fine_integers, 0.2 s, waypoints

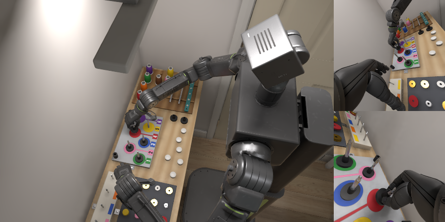R 535 -105 69, -1 0 -100, 84 54 -1, 5, tips 12 26 104, 13 49 105, 5 38 53, -9 36 47, -18 35 43. L 452 188 196, 0 0 -100, -57 82 0, 81, tips 13 10 103, 18 -89 104, 3 -89 105, -11 -90 102, -24 -88 86. Base. Camera 236 504 1201, 12 -54 -83, -98 -21 0
53462,-10528,6855,-15001,-27534,65,510,1234,2574,10411,1321,4920,10547,544,3769,5297,-861,3581,4675,-1834,3506,4259,45163,18836,19605,9454,-29937,-42,8060,1262,1030,10331,1775,-8900,10427,335,-8949,10526,-1056,-9013,10209,-2368,-8785,8576,0,0,0

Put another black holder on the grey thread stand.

53461,-10536,4087,-15053,-27542,54,0,1234,2874,10311,1321,4620,10447,539,3713,5358,-846,3477,4782,-1777,3415,4346,45213,18858,19540,9486,-29953,-16,8060,1259,1028,10332,1775,-8898,10428,335,-8947,10526,-1057,-9014,10208,-2368,-8783,8577,-17,-31,0
